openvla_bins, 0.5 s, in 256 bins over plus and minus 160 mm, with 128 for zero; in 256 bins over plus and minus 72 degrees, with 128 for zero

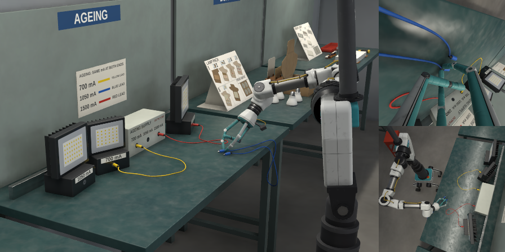R 159 103 2348, -58 80 -15, -59 -54 -60, 34, tips 0 53 154, 8 3 199, -8 3 199. Base. Camera 811, 1 -95 -30

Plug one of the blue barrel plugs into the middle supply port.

120 103 119 128 128 128 64 128 128 128 128 128 128 128 128 128 128 128 128
